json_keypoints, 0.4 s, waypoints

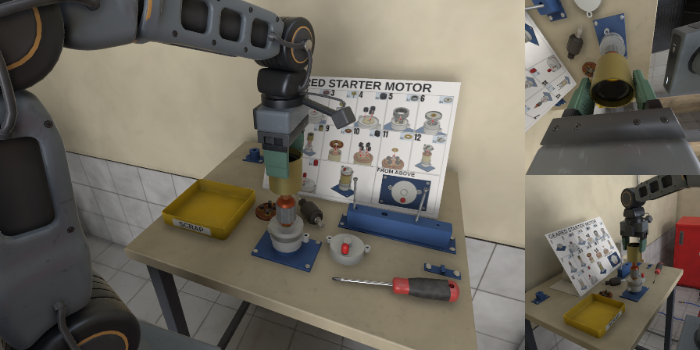R 401 -148 210, 0 -1 -100, -100 8 0, 60. Base. Camera -63 -289 471, 80 32 -51, 34 -94 -6
{"arm": {"points": [400.7, -147.3, 329.6, 440.3, -151.2, 209.5, 360.8, -144.6, 209.6]}, "base": [0.0, 0.0, 0.000]}

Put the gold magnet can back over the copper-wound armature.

{"arm": {"points": [400.8, -146.6, 293.1, 435.3, -150.0, 173.0, 365.7, -144.3, 173.1]}}
